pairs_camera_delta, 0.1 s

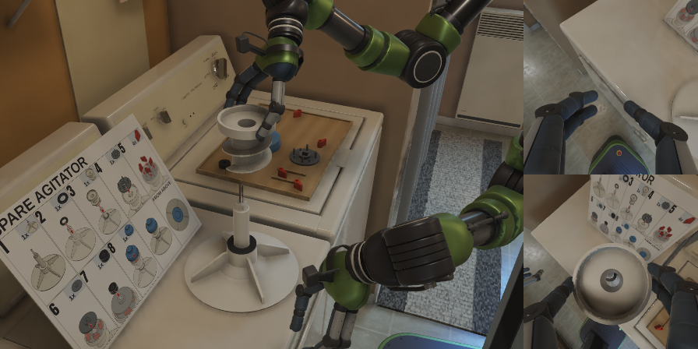R -24 -100 920, -45 84 29, -45 -50 74, 96, tips 0 -57 146, 12 57 147, -12 57 147. L 67 245 785, -47 82 32, -39 -52 76, 36, tips 0 27 146, 12 -26 147, -12 -26 147. Base. Camera 776, 1 -83 -56

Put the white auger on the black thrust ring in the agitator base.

R: position x=-8 y=+17 z=-14 rotation rx=+0.3 ry=-1.7 rz=-0.4 grip=-15 thumb thumb_x=+0 thumb_y=+18 thumb_z=+1 index index_x=+0 index_y=-14 index_z=+1 middle middle_x=+0 middle_y=-17 middle_z=+1 | L: position x=+0 y=+0 z=+0 rotation rx=+0.0 ry=+0.0 rz=+0.0 grip=+1 thumb thumb_x=+0 thumb_y=+1 thumb_z=+0 index index_x=+0 index_y=+0 index_z=+0 middle middle_x=+0 middle_y=+0 middle_z=+0 | base forward=+0 left=+0 turn_left=+0.0
